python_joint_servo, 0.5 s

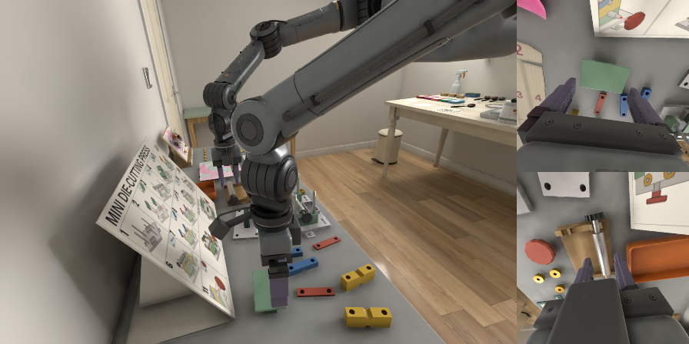R joints 81 20 -118 65 -58 4 49, 558 -186 59, 0 0 -100, 100 0 0, 40. L joints 84 32 -119 78 -57 1 -51, 526 254 72, 0 0 -100, -14 -99 0, 94. Torso joints 597. Base. Camera 606 572 439, -18 -89 -42, -97 23 -7
right.servo_j([1.410, 0.341, -2.059, 1.132, -1.017, 0.077, 0.851])
right.gripper.move(0.040)
left.servo_j([1.457, 0.567, -2.070, 1.358, -1.002, 0.016, -0.894])
left.gripper.move(0.094)
torso.move(0.597)
base.move(0.000, 0.000, 0.000)

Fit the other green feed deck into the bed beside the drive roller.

left.servo_j([1.403, 0.533, -2.084, 1.281, -0.956, 0.019, -0.934])
